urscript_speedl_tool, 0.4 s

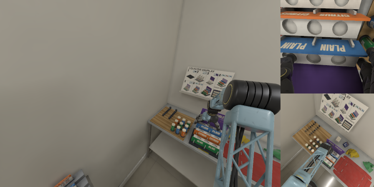R 648 687 667, 24 95 21, -76 5 65, 151, tips 0 -90 177, 30 98 175, 0 84 180, -30 96 175. Base. Camera 854, 0 46 89, 100 0 0

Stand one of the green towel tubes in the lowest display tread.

speedl(in_tool([-0.005, 0.004, -0.031, 0.00, 0.00, 0.00]), a=5)
rq_move(0)
set_thumb([0.000, -0.001, -0.003])
set_index([0.000, 0.066, -0.045])
set_middle([0.000, 0.005, -0.005])
set_ring([0.000, 0.071, -0.045])
set_base([0.000, 0.000, 0.000])
